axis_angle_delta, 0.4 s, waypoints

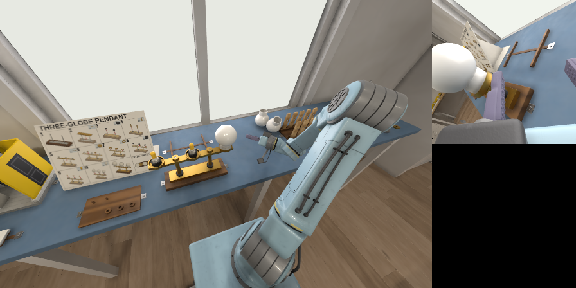R 465 -155 1028, 71 70 -2, 55 -57 -61, 66. Base. Camera 18 158 1478, 69 -23 -69, -32 -95 0

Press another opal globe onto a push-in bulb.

position: 6.3 -7.6 -0.1; rotation: 0.70 0.41 -0.58 52.0
base: 0.0 0.0 0.0
